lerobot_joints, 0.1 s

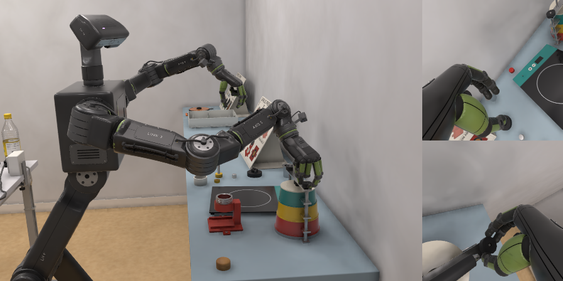R joints 74 15 -58 62 24 -103 81, 653 -189 194, 0 0 -100, 62 -79 0, 24, tips 13 27 124, 24 67 125, 6 65 125, -10 40 61, -22 40 55. L joints 110 70 -88 106 -89 73 -162, 486 309 341, 0 1 -100, -94 34 0, 35, tips 15 -22 125, 24 -71 125, 6 -71 125, -10 -41 66, -21 -39 59. Torso joints 459. Base. Camera 311 -1429 664, 5 96 -26, 100 -6 -3
{"right_j1.pos": 73.6, "right_j2.pos": 14.8, "right_j3.pos": -57.6, "right_j4.pos": 62.2, "right_j5.pos": 23.9, "right_j6.pos": -102.8, "right_j7.pos": 81.0, "right_grip.pos": 25, "right_thumb_x.pos": 13.0, "right_thumb_y.pos": 27.2, "right_thumb_z.pos": 124.1, "right_index_x.pos": 24.0, "right_index_y.pos": 66.8, "right_index_z.pos": 125.2, "right_middle_x.pos": 5.5, "right_middle_y.pos": 65.3, "right_middle_z.pos": 124.9, "right_ring_x.pos": -9.9, "right_ring_y.pos": 39.6, "right_ring_z.pos": 60.7, "right_little_x.pos": -21.5, "right_little_y.pos": 40.0, "right_little_z.pos": 54.6, "left_j1.pos": 110.0, "left_j2.pos": 69.8, "left_j3.pos": -87.7, "left_j4.pos": 105.9, "left_j5.pos": -89.2, "left_j6.pos": 73.3, "left_j7.pos": -161.9, "left_grip.pos": 36, "left_thumb_x.pos": 15.3, "left_thumb_y.pos": -21.7, "left_thumb_z.pos": 124.6, "left_index_x.pos": 24.1, "left_index_y.pos": -71.3, "left_index_z.pos": 125.0, "left_middle_x.pos": 6.2, "left_middle_y.pos": -71.2, "left_middle_z.pos": 125.2, "left_ring_x.pos": -9.7, "left_ring_y.pos": -40.5, "left_ring_z.pos": 65.7, "left_little_x.pos": -21.5, "left_little_y.pos": -38.9, "left_little_z.pos": 59.5, "t1.pos": 459.2, "forward.pos": 0.0, "left.pos": 0.0, "turn_left.pos": 0.0}

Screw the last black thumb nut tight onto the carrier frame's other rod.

{"right_j1.pos": 72.5, "right_j2.pos": 20.2, "right_j3.pos": -58.6, "right_j4.pos": 69.4, "right_j5.pos": 28.5, "right_j6.pos": -96.6, "right_j7.pos": 71.9, "right_grip.pos": 30, "right_thumb_x.pos": 14.5, "right_thumb_y.pos": 25.8, "right_thumb_z.pos": 124.0, "right_index_x.pos": 23.9, "right_index_y.pos": 70.2, "right_index_z.pos": 125.0, "right_middle_x.pos": 5.6, "right_middle_y.pos": 68.5, "right_middle_z.pos": 124.7, "right_ring_x.pos": -10.0, "right_ring_y.pos": 39.7, "right_ring_z.pos": 61.4, "right_little_x.pos": -21.4, "right_little_y.pos": 39.9, "right_little_z.pos": 55.3, "left_j1.pos": 110.2, "left_j2.pos": 69.8, "left_j3.pos": -87.6, "left_j4.pos": 106.2, "left_j5.pos": -89.3, "left_j6.pos": 73.4, "left_j7.pos": -161.5, "left_grip.pos": 36, "left_thumb_x.pos": 15.1, "left_thumb_y.pos": -21.1, "left_thumb_z.pos": 124.6, "left_index_x.pos": 24.2, "left_index_y.pos": -70.5, "left_index_z.pos": 125.2, "left_middle_x.pos": 6.1, "left_middle_y.pos": -71.2, "left_middle_z.pos": 125.1, "left_ring_x.pos": -9.8, "left_ring_y.pos": -40.4, "left_ring_z.pos": 65.9, "left_little_x.pos": -21.3, "left_little_y.pos": -38.9, "left_little_z.pos": 59.6, "t1.pos": 459.1, "forward.pos": 0.1, "left.pos": -0.1, "turn_left.pos": 0.0}
